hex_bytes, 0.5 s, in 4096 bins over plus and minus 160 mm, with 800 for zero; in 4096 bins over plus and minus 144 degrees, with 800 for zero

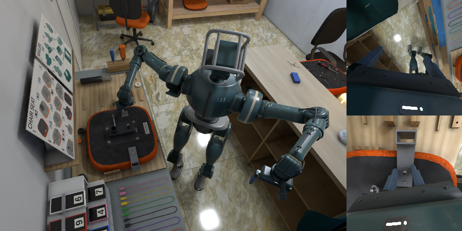R -251 1171 960, -16 96 24, 85 1 52, 35. L 452 892 346, 0 100 0, -92 0 40, 110. Base. Camera 1277, 6 78 62, 100 -7 0

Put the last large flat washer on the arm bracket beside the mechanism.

8997D86188028017F97E6800800800800800800000800800800
